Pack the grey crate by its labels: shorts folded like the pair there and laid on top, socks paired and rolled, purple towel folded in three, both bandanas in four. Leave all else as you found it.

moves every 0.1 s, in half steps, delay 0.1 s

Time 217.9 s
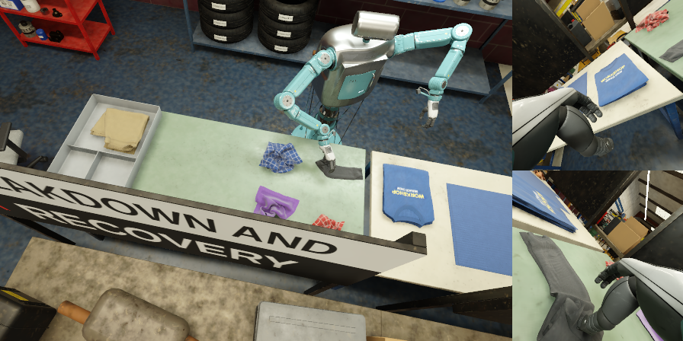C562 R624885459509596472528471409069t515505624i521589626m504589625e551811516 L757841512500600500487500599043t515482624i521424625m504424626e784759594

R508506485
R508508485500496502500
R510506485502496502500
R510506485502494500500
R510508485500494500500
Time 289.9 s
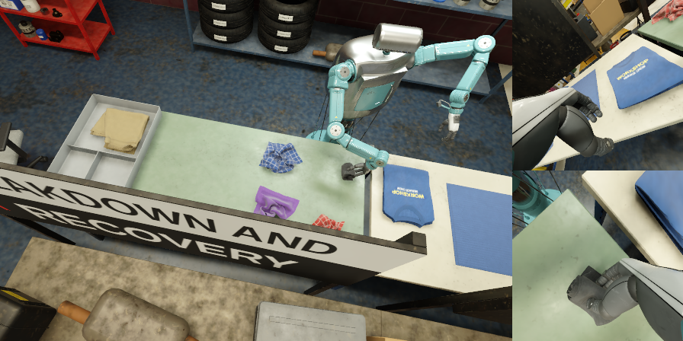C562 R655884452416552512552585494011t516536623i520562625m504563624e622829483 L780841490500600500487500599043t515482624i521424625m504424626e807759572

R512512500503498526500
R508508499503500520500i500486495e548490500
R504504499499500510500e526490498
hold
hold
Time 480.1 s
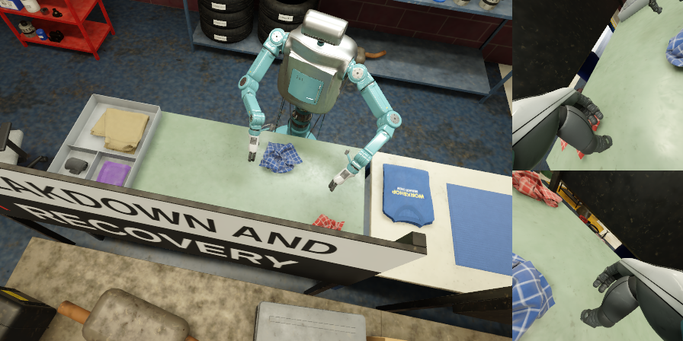C562 R513868466499600497478497403046t515516625i521577625m504577625e504831561 L621862419498600498577503563033t515478624i521429625m504429625e689812488

R523504535500490500500 L456506571500514500500t501501500
R527504538500488500500 L452508576500516500500
R529504537500488500500t500501500 L450510577503516501500m500499500
R529506537502488499500m500499500 L449512575503516501500t500501500
R531510536502488499500m499500500 L450514572500516500500i500499500
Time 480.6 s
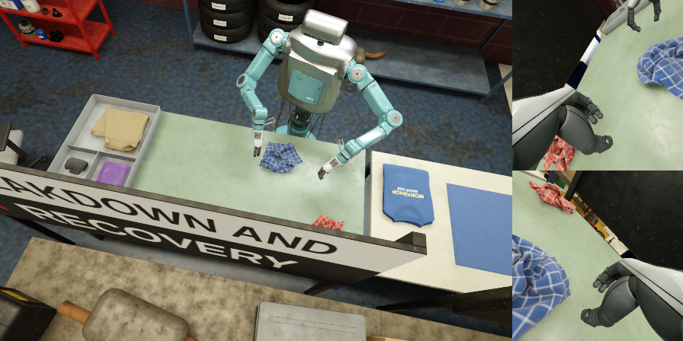C562 R520869475499600497488496401045t515517625i521577625m504577625e501835568 L609864438498600498585503553035t515478624i521428625m504428625e691813490

R532510536500486500500t500505500i500497500m500498500 L448516569500516500500
R533510537500486500500t500501500i499500500m499500500 L450518568503516501500t500501500m500499500
R532510536502488499500i500499500m500499500 L449520566503516501500
R534514535502488499500t500499500 L449522562500516500500t500501500i500499500
R536518534500486500500 L449526560500516500500
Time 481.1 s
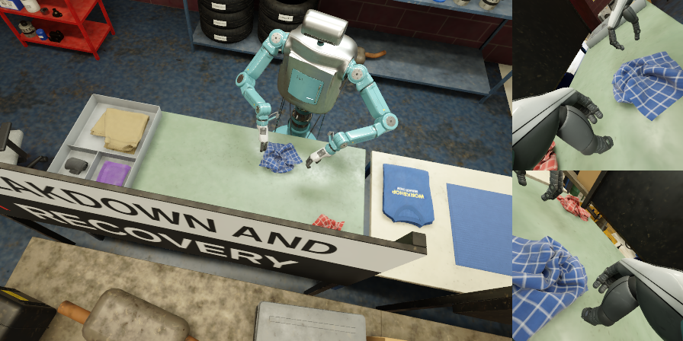C562 R528871485500600497499497400042t515519625i521575625m504576625e500839575 L596869456497600499592503540037t515479624i521427625m504427625e688818490

R538524533499484498500t500501500 L448532558500516500500t500501500m500499500
R540534532500484500500m500499500 L449542555500516500500
R539540530500484500500 L450548553500516500500
R533534524500486500500 L460544541501514502500
R525526519502490499500 L470534530501510502500e476518500
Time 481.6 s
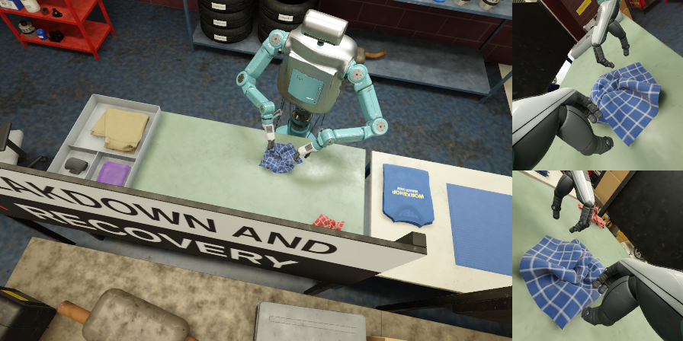C562 R538879493500600497513497401040t515519625i521575625m504575625e500843582 L582879470497600499596503526039t515480624i521426625m504426625e679828490

R513514509 L484518514
hold
L500500500
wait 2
R500506500500498500500i500499500 L500506500500504500500
R500512500500494500500t500501500i500498500m500499500 L501512502499508498500t500499500
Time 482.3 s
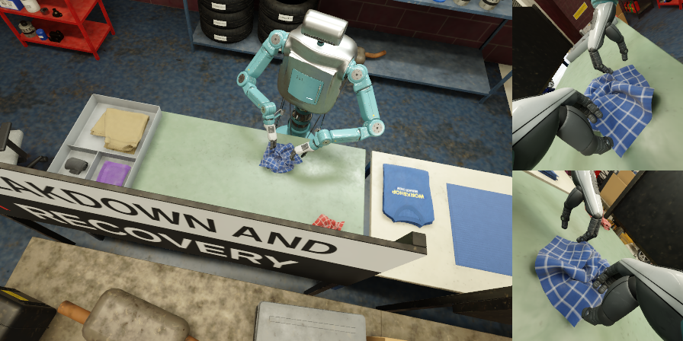C562 R540882495500600497516497401040t515519625i521575625m504575625e501845583 L579882473497600500597503524039t515480624i521426625m504426625e675830490

R501520502500490500500t500504499i500498500 L499518503499512498500i500501500m500501500
R503526501500488500500t500502500m500498500 L500524504500516500500
R503528501498488501500t500504500i500498500e495496503 L500526504500518500500t500496500i500502500
R502526499497488499500t500499500i500499500 L502526504500518500500t500499500i500501500m500501500
R500522500499490498500t500499500 L499520503500514500500
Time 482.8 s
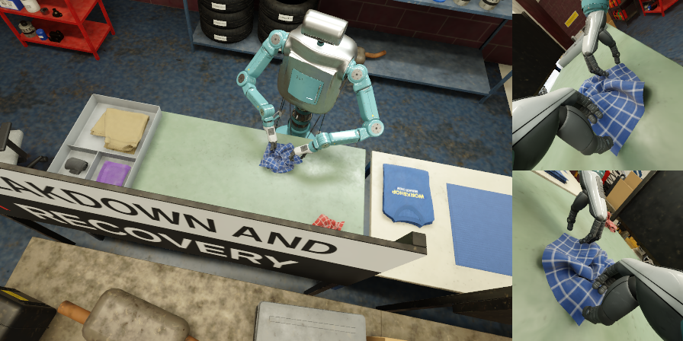C562 R541887495500600497525497403036t515522624i521573625m504573625e501845584 L579887474497600500599503512036t515479624i521427625m504427625e674831490

R500516500500492500500 L499516503500510500500
L501510502500506500500
R502502499
hold
hold
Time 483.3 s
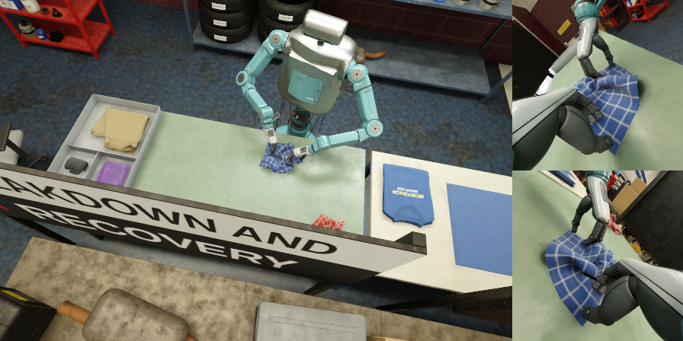C562 R541891495501600497530496405036t515521624i521572625m504572625e500844584 L579891474497600500600503503035t515478624i521428625m504427625e673831490

hold
R501506502 L500504500
R501516502502500499500 L498516501
R501520502 L498520501
R500514500 L500514500
L502510499
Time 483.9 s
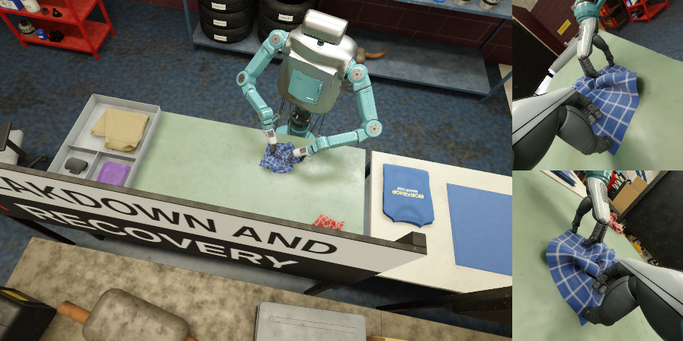C562 R541893495501600497530497405036t515521624i521572625m504572625e501845584 L579893474497600500600503504036t515479624i521428625m504427625e673832490

hold
R498508501
L502508499
Rt501504500i500498500m500499500 L500506500t500497500i500502500m500501500
R499506498t501514497i500491498m500496499 L497506499t501486497i500509498m500504499
R500506496t502525493i499484496m500492498 Lt502474493i499516496m500508498
Rt503533488i499478493m501488496 L497504499501500502500t503467487i499521493m500512496
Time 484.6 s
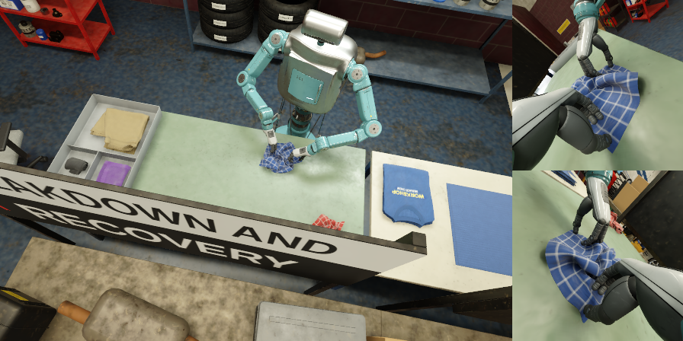C562 R541893495501600498530498405024t515529623i521567624m504570625e501845584 L579893474498600500600502504024t516471623i521433624m504430624e672832490

R500502496t503525490i499483494m501489497 L496502500t503475489i499517494m501511497
R503502496497500499500t502513495i500489497m500492498 L496502500t501488495i500510497
R502504495 L496504500m500504500
R500506496t501509497i500490497m500496500 L496506500499500503500t501491497i500510497
R500506496t501510497i499489497m500496500 L496508500t501489496i500512496m500504500
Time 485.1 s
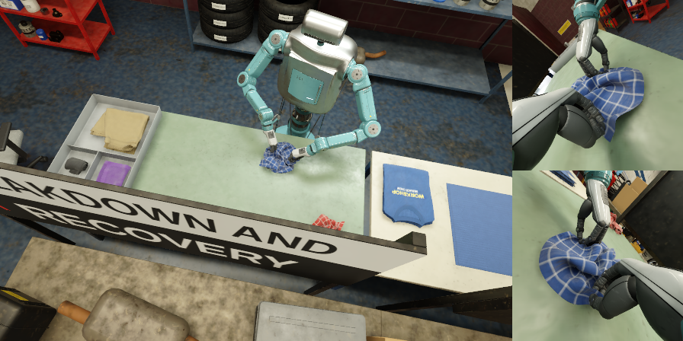C562 R542893494502600496530496405000t517544619i521557623m504559622e501845583 L578894474497600500600504504000t517454618i521443622m504441622e672833490

R500506496500500500500t500507498i499491497 L496508500t501491497i500510497
R500506496t501511496i500489496m500495499 L496508500500500500500t501489496i499512496m500505499
R500508496497500499500t501509497i500490497m500496499 L496508500501500502500t500490496
R500508496t501516493i500486494m500494498 L496508500t501483492i499516494m500507498
R501508497i499485494m500494498 L496508500
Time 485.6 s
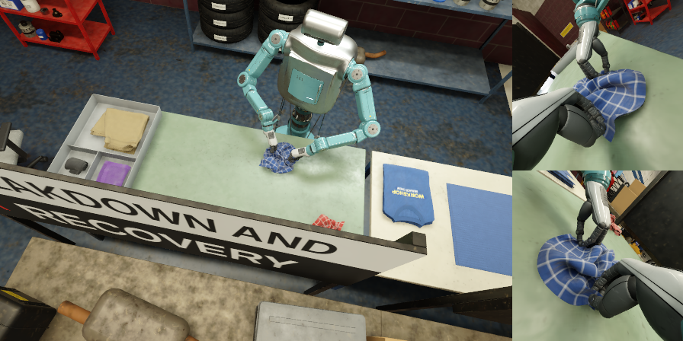C562 R542893492502600494530494405000t517543620i521557624m504558623e502845583 L576894474494600500600506504000t517454619i521443623m504443623e671833490

R501506497500500500500t502522490i499482492m501492497 L497508499500500500500t502480490i499518492m501507497
R501506497t502523489i499481492m501492497 L500508500t501479490i498518492m501508497
R499508498t502523488i498480491m501491496 L500508500500500500500t501478489i497519492
R500508500500500500500t501524488i495479491m500491496
Rt502523488i491484493m500492497 Lt500477488m500508496
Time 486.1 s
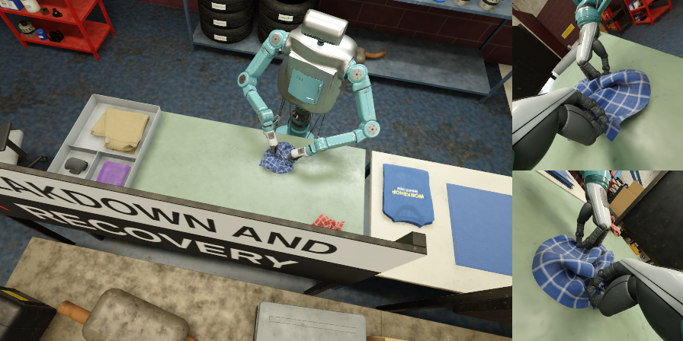C562 R542893492503600493530493405000t517546620i529553623m505555623e502845583 L575894474493600500600507504000t519454620i527446624m505445623e671833491

L502506499m500508496
Rt504523488i493482492m501491497 Li494518491
Ri494481491m501490496 L502508499t501477488m500509496
Rt505524487i494480490 Li495520491
Ri497479489 Li498521490m500508497
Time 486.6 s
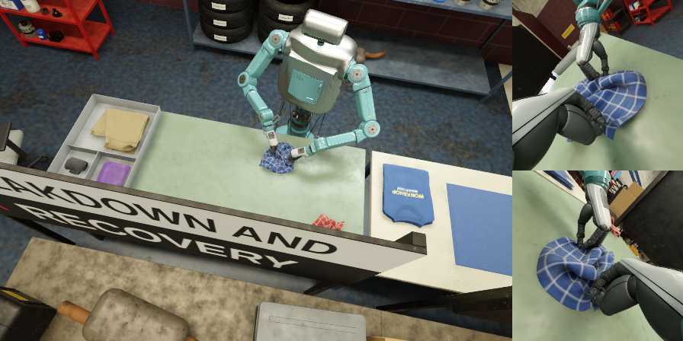C562 R543893492503600493530492405000t513547620i522555625m504555624e502845583 L575893474492600500600508504000t516453620i520444625m505446623e671833491

Rt506524487m501489495
Lt503476487i498522489
Ri498478489 Lm500507497
hold
hold
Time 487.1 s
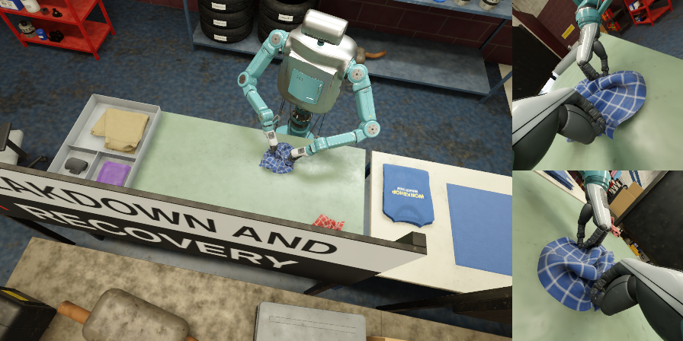C562 R543893492503600493530492405000t513547621i522555625m504555624e502845583 L575893474492600500600508504000t515453621i520444625m504448623e671833491

hold
R498508501 L504508498
R498498501503502501500 L505496497
R498484501503504501500 L505482497501496497500i500523489
R496464502503506501500 L503462496501494497500m501507497
R494450505504508503500 L501450497501492497500t504476487
R486446509504512503500 L498446496500488496500
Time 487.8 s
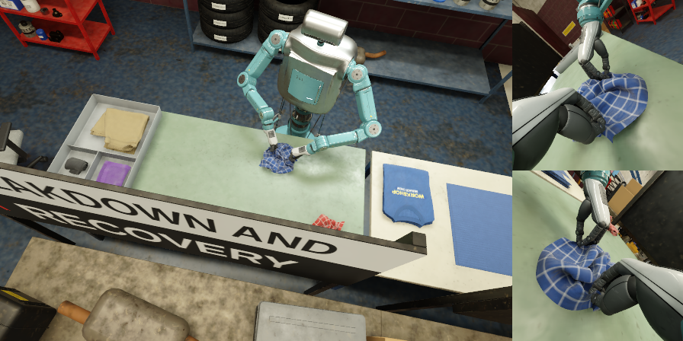C562 R542888492502600494527494404000t513547621i522555625m504555624e502845583 L576888474494600500600506507000t515453621i520444625m504449623e672832490

R481448511503514501500 L494448496501484497500i499524489
R476450514502514499500 L488450499499484498500
R471452518503516501500 L487452500499484498500t504475486m501507496
R468452522503516501500 L484452499501484497500m501507496
R466452523503516501500 L486452498501484497500i497524488
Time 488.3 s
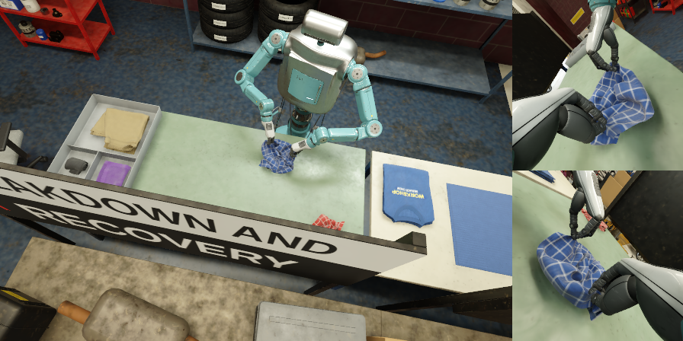C562 R536875496500600497514497401000t513547621i522555625m504555624e498842583 L574875473497600499598503521000t517453621i522444626m504450623e671829488

R469452523503514501500 L487452500501484497500
R471452523503514501500 L488452499499484498500
R477450522503514501500 L493452499501486497500
R483448519503516501500 L496448500501486497500
R484446518502516499500 L500446504502486499500
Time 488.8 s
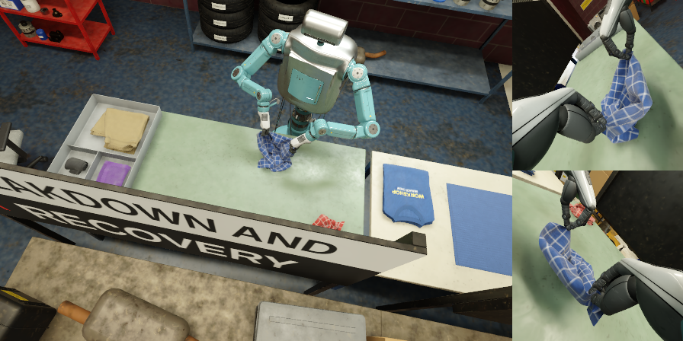C562 R529862502499600498501498400000t513547621i522555625m504555624e493838586 L571862473499600500594501534000t517453621i522444626m504450623e666827485

R486446518502514499500 L504446505500486500500
R488446517503514501500 L505446506499486498500
R488444517503514501500 L506446508501486497500
R491444518502514499500 L506444508501486497500
R495444518502514499500e490474478 L507444510502486499500
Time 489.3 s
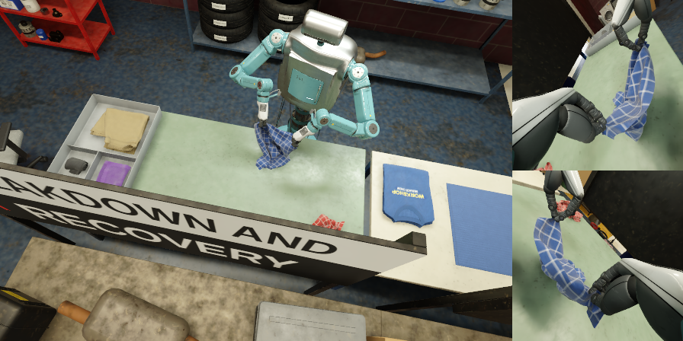C562 R525847507499600500488500401000t513547621i522555625m504555624e490834583 L572847474500600500589500546000t517453621i522444626m504450623e663823482

R500444518503510501500e490470474 L505444511501488497500
R501444517504508500500e485462474 L505444511501492497500
R501446517506506499500e482452475 L505444511503494496500
R501444517506504499500e476444478 L506444513503496496500
R503444516504504500500e474436482 L505444515502496495500
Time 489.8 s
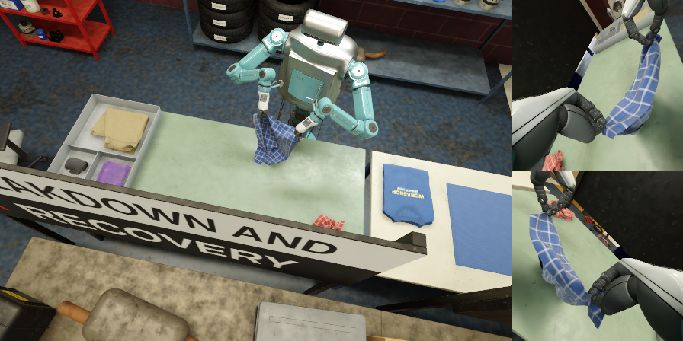C562 R525832512500600503480503402000t513547621i522555625m504555624e487825577 L574832477502600502584497554000t517452621i522444626m504450623e658817478

R503444516506504499500e473428486 L505444515504496494500e474460482
R501444517505504497500e475424490 L505444515504496494500e484446481
R501446517505504497500e478426495 L508446516503496496500e493434481
R502456514504504498500e483436497 L506456513503496496500e500440487
R504468509504502498500e489450501 L504468509e497460493
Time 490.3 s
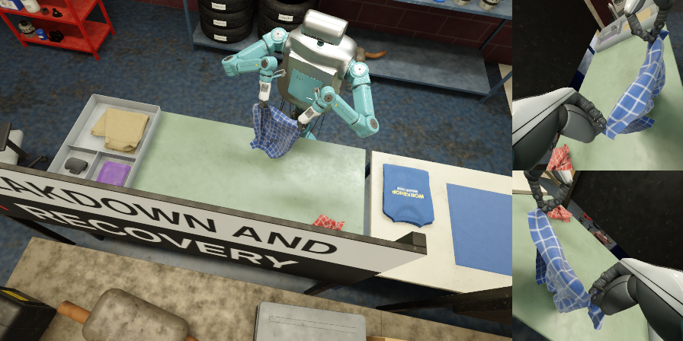C562 R526818516501600507476507403000t513547621i522555625m504555624e480806573 L576818481506600504582493556000t517452621i522444626m504450623e654805473

R503482505e494470501 L503482505e496482497
hold
hold
hold
hold
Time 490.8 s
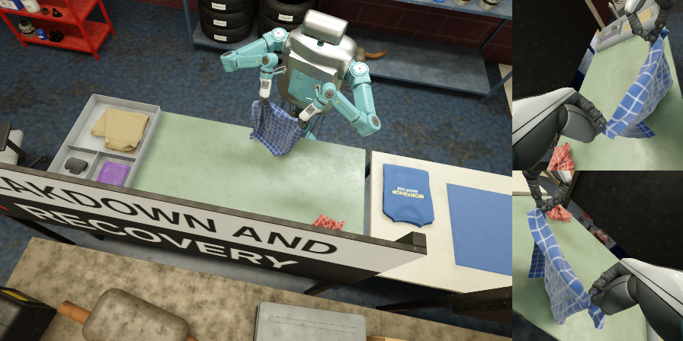C562 R526814517502600508476509403000t513547621i522555625m504555624e478799573 L576815482507600505582491557000t517452621i522444626m504450623e653800472

hold
hold
hold
hold
hold
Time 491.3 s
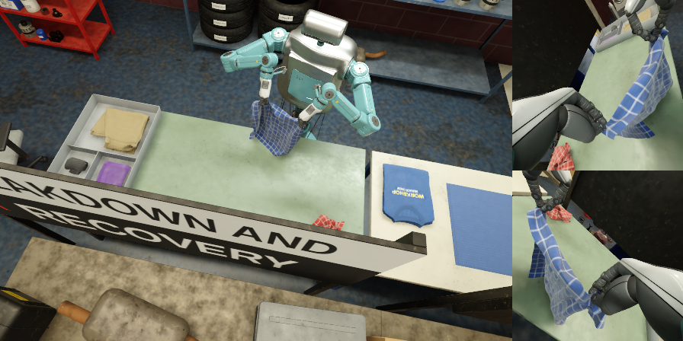C562 R526814517502600508476509403000t513547621i522555625m504555624e478799573 L576815482507600505582492557000t517452621i522444626m504450623e653800472

hold
hold
hold
hold
hold
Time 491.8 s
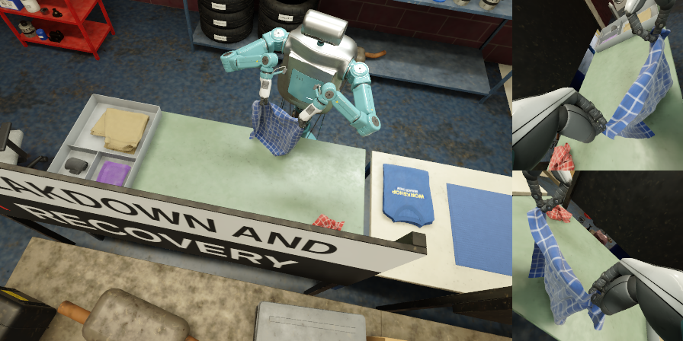C562 R526814517502600508476509403000t513547621i522555625m504555624e478799573 L576815482507600505582492557000t517452621i522444626m504450623e653800472

hold
R489492492498500501500e494484507 L492492493
R479482483496500502500e486466518 L481482483499498503500
R465470477495500503500e484454523 L469470472495500504500
R457464470492500502500e488460521 L462464467494500507500
R451466466492500502500 L456464463494500507500
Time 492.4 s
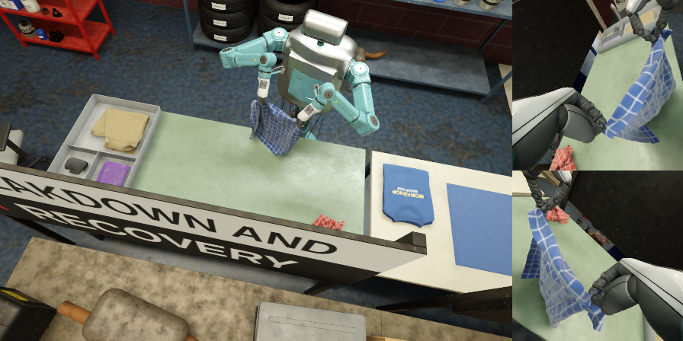C562 R522811514501600506476506403000t513547621i522555625m504555624e476794576 L573811479506600504582493557000t517452621i522444626m504450623e650798472

R450472464492500502500 L453472462494500507500
R448480465490500502500 L453482462494500507500
R448488465490500502500 L452490463495498509500
R446496466490500502500 L449494462494498510500
R444498465488500503500 L446496461494500510500
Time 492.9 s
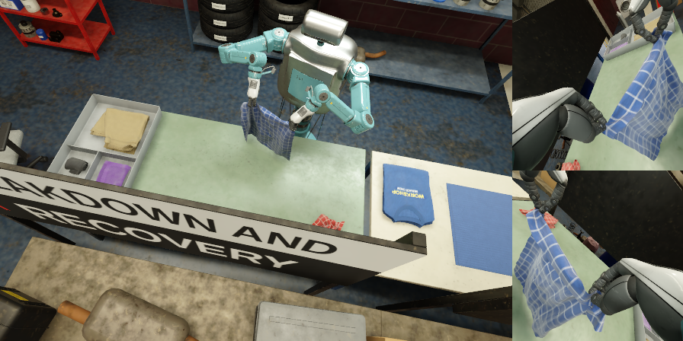C562 R509804504499600499476499403000t513547621i522555625m504555624e475791580 L560805469499600500582501557000t517452621i522444626m504450623e642795472

R443498463488502503500 L444498462493500508500
R441496464488502503500 L443498463492500511500
R441496464490500502500 L443498463492500511500
R443498463490500502500 L443498463494500510500
R443500463488500503500 L443498463494500510500
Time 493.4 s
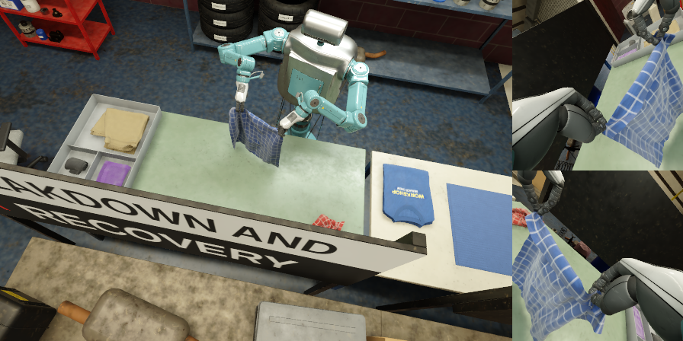C562 R493804494497599489476489404000t513547621i522555625m504555624e474793582 L545804459491599494582511557000t517453621i522444626m504450623e633794473

R444500465488500503500 L443500463494500510500
R444500465488500503500 L445502464494500510500
R444502462488500503500 L444502462494500510500
R438508458488500503500 L440508458492500511500
R435514456490500502500 L436514453492498511500
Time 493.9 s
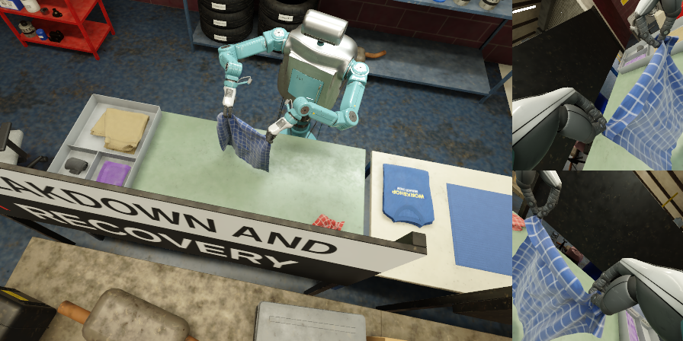C562 R478804484495598480476479405000t513547621i522555625m504555624e475795581 L530804448484598489580520556000t517453621i522444626m504450622e622794476

R434522454490500502500 L436522453494498510500
R437526457488500503500 L439526456494500510500
R447530463488500503500 L449532462494500510500
R459532473489502505500 L460534470494500510500
R477536484493502503500 L476538482494500507500
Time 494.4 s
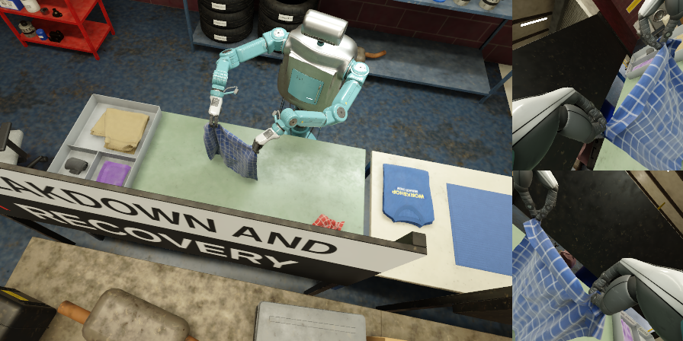C562 R462809472493595471477470407000t513547621i522555625m504555624e477798575 L514810437476596483578529555000t515452621i522444626m504450622e609793482

R493540494 L491540495t504475486
R503550505 L503548505e514528493
R508558512500500500500 L508558512
R513566518502500499500 L513566518502500499500
R515570522504500498500 L515572522503500496500
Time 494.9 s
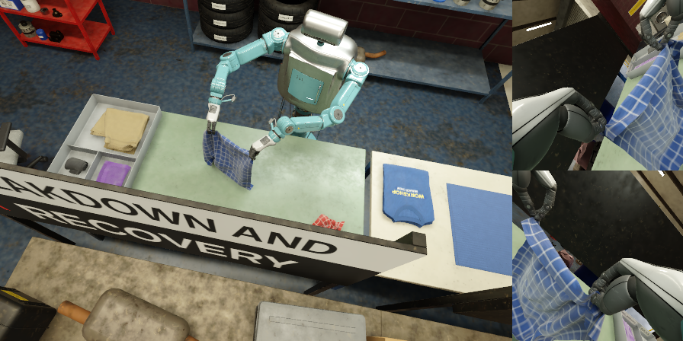C562 R460821471492594468477467408000t513547621i522555625m504555624e477804578 L511821435473594481577533554000t515452621i522444626m504451622e610799483

R516572524 L517574523503500496500
R518572525504500498500 L516572525503500496500
R519568526 L519566526503500496500
R519562526503500501500e498520529 L519562526
R522558527504500500500 L522558527501500497500
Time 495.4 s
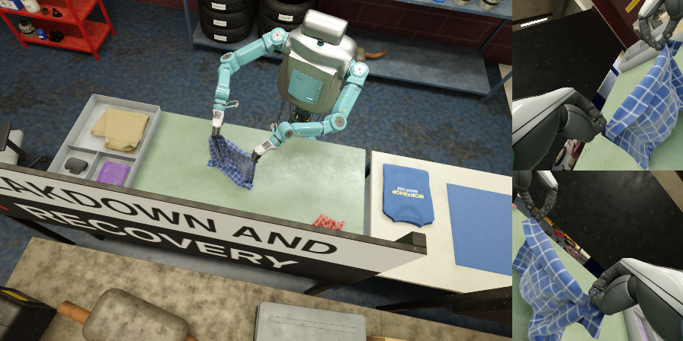C562 R464840478493595471476470408000t513547621i522555625m504555624e477813586 L516840442476595483578530554000t515452621i522444626m504451622e616812482

R524556528 L523556529503500496500
R525556530504500498500 L525556530e531532501
R526554532 L527556534503500496500
R529552533502500499500 L530554535
R531550536504500498500 L530552535
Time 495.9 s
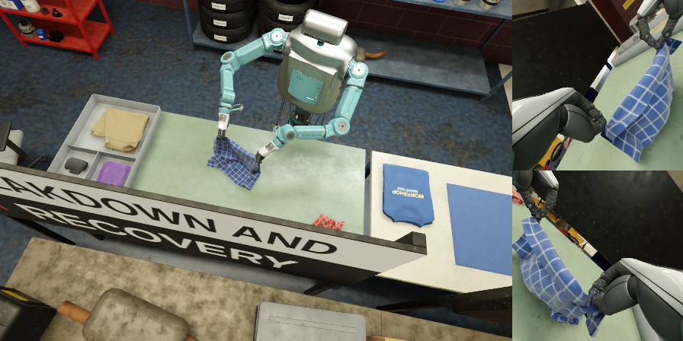C562 R470855486493596474476473407000t513547621i522555625m504555624e477819594 L522855450478596484579527555000t515452621i522444626m504451622e624821483

R532550536 L531550536501500497500
R532550536 L532548536503500496500
R532548536504500498500 L531548538503500496500
R533546537 L533548537503500496500
R533546537504500500500 L533546537503500496500
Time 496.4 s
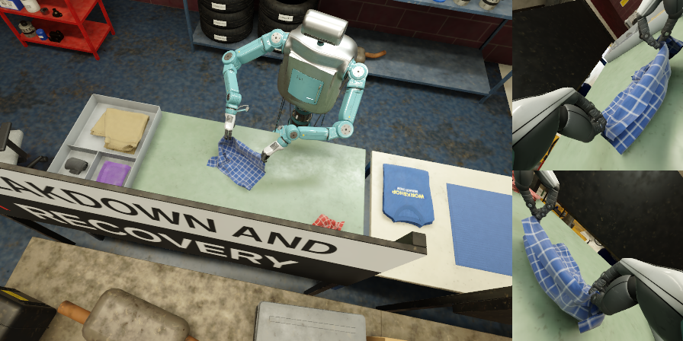C562 R479868495494597476476475406000t513547621i522555625m504555624e479825602 L530868460480597486580524555000t515452621i522444626m504451622e633830486

R536546538504498500500 L535544537
R536544538504498498500 L537544540503500496500e532522511
R537542540504500498500 L537542540e532520511
R538538542506500499500 L536538543503500496500e530520512
R540536543506500499500 L538536544504500494500
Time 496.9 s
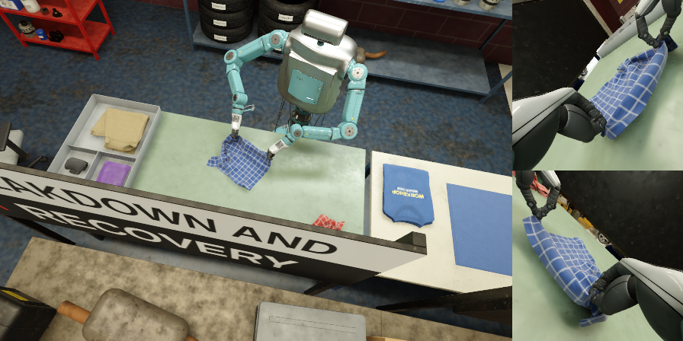C562 R488880506495598479476478405000t513547621i522555625m504555624e481829610 L540880470482598488580522556000t515452621i522444626m504451622e641837490

R540532543508500498500 L538532544505500491500
R538530544512500497500 L538528542506500490500
R531522536512500497500e502498513 L529522537507500492500
R522516527508500498500e500496509 L522516527506500493500
R511506515504500498500 L511508515
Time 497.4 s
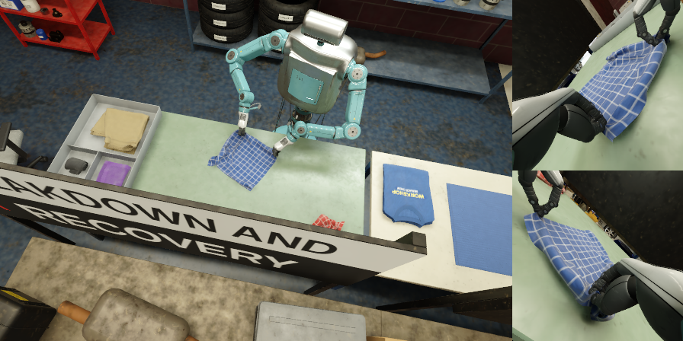C562 R498888517496599487476486404000t513547621i522555625m504555624e483832616 L549888481489599492581514557000t516451621i522444626m504451622e648841493

L505504506
R500500500
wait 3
Rt505521489i497480490m501490495
Rt504509496i498489495m501496498
Rt502490502i498503499m500506500
R500498500502500499500t501488504i498503501m500504501
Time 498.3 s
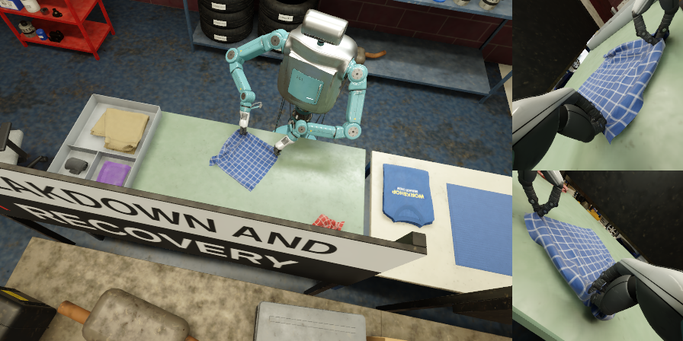C562 R499889519497599488476488404000t514547621i523555625m504555625e483831616 L551889483490599493582512557000t516451621i522444626m504451622e649842493

Rt502481504i499509501m500509501
R502496499504500498500t501489503i500506501m500504501
R500492500504500500500t500490501i500508500m500507500
R499488498504500500500t500499500i500501500m500501500
R497482499505500497500t500496500i500505500m500505500
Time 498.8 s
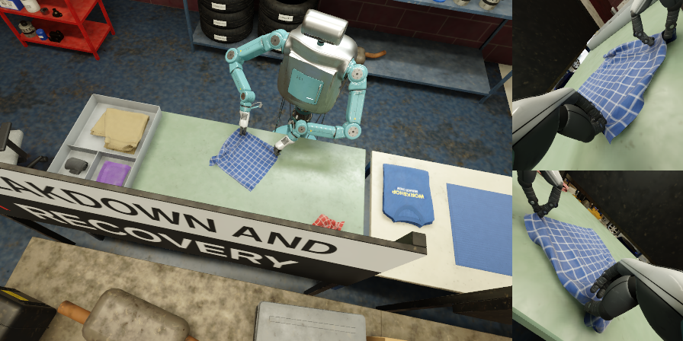C562 R499888519498600491476491403019t516529625i521564626m504564626e483831615 L551889483490599493582512557000t516451621i522444626m504451622e649842493

R495474498505500497500t500492500i500508500m500508500
R488464499506500499500
R483456497
R476450496504500498500
R471450494504500498500
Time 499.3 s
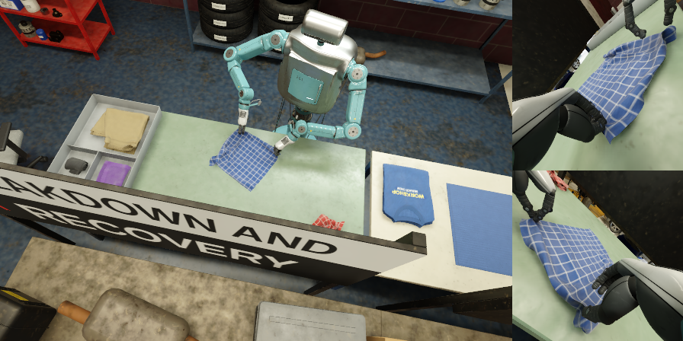C562 R497880519499600495476495403037t515521625i521573626m504573625e480827614 L551889483490599493582512557000t516451621i522444626m504451622e649842493

R470458492
R473470495
R486482498
hold
hold
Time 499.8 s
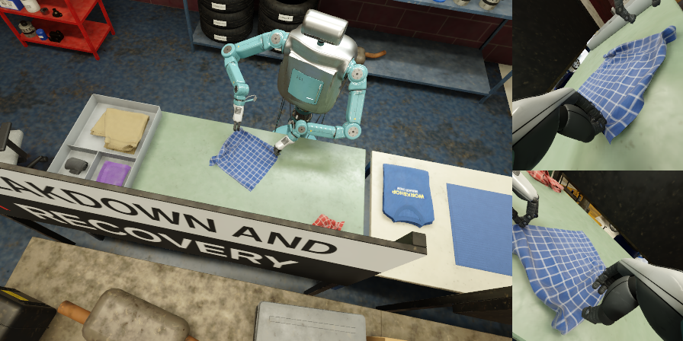C562 R491871517499600497476497403038t515520625i521573626m504573625e477821613 L551889483490599493582512557000t516451621i522444626m504451622e649842493

R499500498
hold
R500500500 L503500496
L508500489
L517498481500502500500
L525498473500504500500
L530500466500506500500
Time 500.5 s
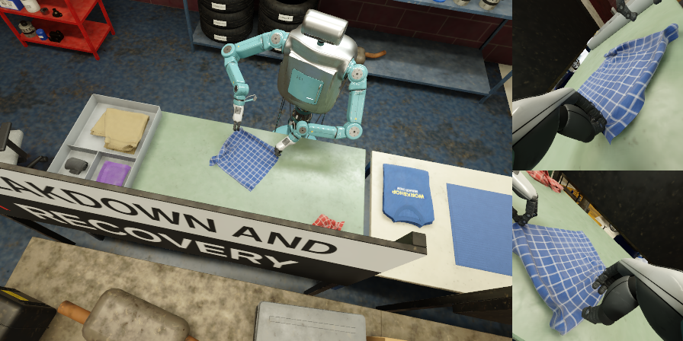C562 R491870517499600497476497403038t515520625i521573626m504573625e477821613 L553889481490599493582512556000t516451621i522444626m504451622e651841493

L532500465500506500500
L530500466500506500500
L530498466500506500500
L530498466500506500500
L530500466500506500500
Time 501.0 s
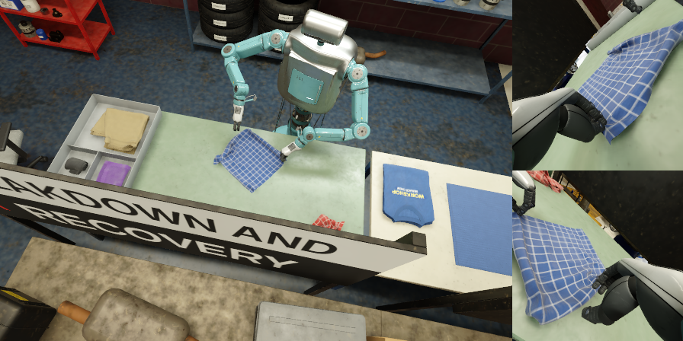C562 R491871517499600497476497403038t515520625i521573626m504573625e477821613 L561889473490599494585512552000t515451621i522444626m504451622e659836489

L530500466500506500500e526474485
L530500466500506500500e526474485
L530500466500504500500e524476489
L530500466500504500500
L532498465500506500500
